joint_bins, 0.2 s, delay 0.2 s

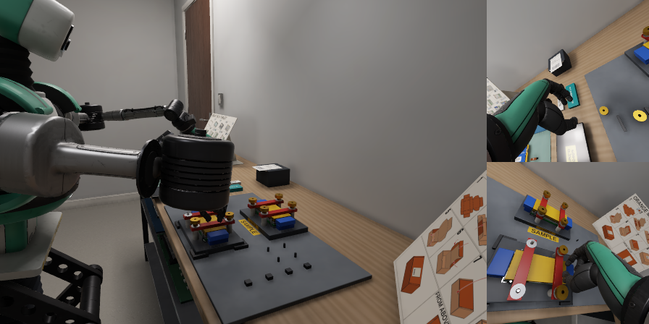R joints 91 30 -94 123 46 -101 111, 426 -33 82, 2 0 -100, 94 -33 2, 1, tips 14 40 120, 16 69 126, 7 44 72, -10 41 64, -22 39 58. L joints 78 76 -67 116 59 -71 53, 520 318 147, 2 0 -100, -98 -18 -1, 35, tips 15 -22 124, 24 -71 125, 6 -72 125, -10 -40 66, -21 -39 60. Torso joints 250. Base. Camera 213 -714 400, 40 89 -23, 91 -41 1

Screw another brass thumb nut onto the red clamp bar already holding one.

126 124 128 137 128 119 137 44 128 128 128 128 128 128 128 128 128 128 129 129 128 128 128 128 129 128 128 128 128 128 92 128 128 128 128 128 128 128 128 128 128 128 128 128 128 128 128 128 128 128
